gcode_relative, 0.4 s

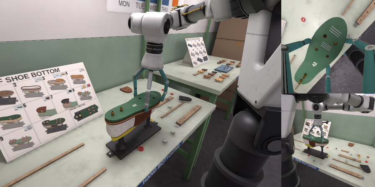R 285 -216 178, 3 0 -100, -86 50 -2, 118, tips 0 -67 199, 57 32 199, -56 32 199. Base. Camera 257 318 482, 10 -89 -45, -99 -14 5

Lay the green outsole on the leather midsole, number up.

G91 G1 X0.0 Y0.0 Z0.0 A0.0 B0.0 C0.0 S124.4
M100 (thumb) 0.0 -6.2 -0.2
M100 (index) 3.4 2.5 -0.2
M100 (middle) -4.6 2.8 0.0
